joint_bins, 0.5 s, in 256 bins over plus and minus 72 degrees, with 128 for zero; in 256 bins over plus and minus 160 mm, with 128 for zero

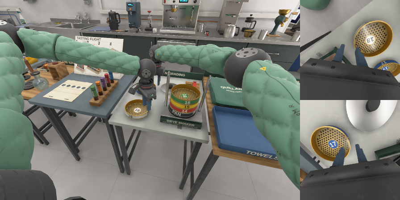R joints 98 -14 -111 48 -68 78 58, 883 328 85, 0 0 -100, 0 -100 0, 34. L joints 115 58 -122 126 94 -74 28, 620 273 99, 0 0 -100, 59 81 0, 34. Torso joints 540. Camera 143 43 552, 72 32 -62, 41 -91 0

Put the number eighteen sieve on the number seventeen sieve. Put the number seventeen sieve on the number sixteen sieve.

128 127 128 127 128 128 128 78 127 131 127 127 126 129 135 78 128
